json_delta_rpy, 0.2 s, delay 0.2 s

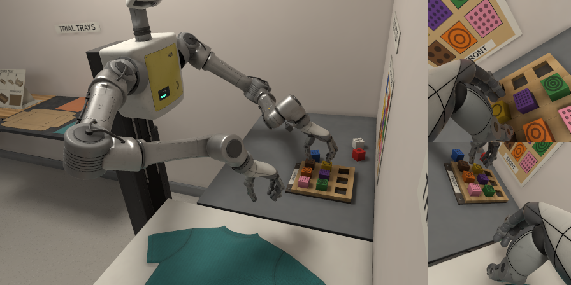R 584 -267 912, -2 0 -100, 76 64 -1, 38, tips 14 24 134, 25 78 136, 7 78 136, -11 79 131. L 707 64 868, 3 0 -100, -99 -14 -2, 49, tips 13 -18 134, 25 -83 136, 6 -84 135, -11 -84 131. Base. Camera 831 -1017 1528, -41 78 -47, 91 41 -11

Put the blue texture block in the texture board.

{"left": {"position": {"x": -9.7, "y": 35.6, "z": -0.5}, "rotation": {"roll": 0.0, "pitch": 0.4, "yaw": 2.8}}}
